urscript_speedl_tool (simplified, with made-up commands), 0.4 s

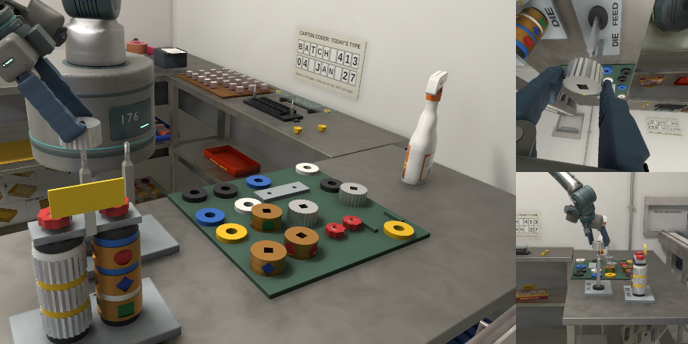R -260 236 703, 56 80 21, -24 -9 97, 59. Camera 477, 3 41 91, 100 -7 0

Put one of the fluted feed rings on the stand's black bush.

speedl(in_tool([0.075, -0.011, 0.102, 0.01, 0.01, -0.01]), a=5)
rq_move(128)
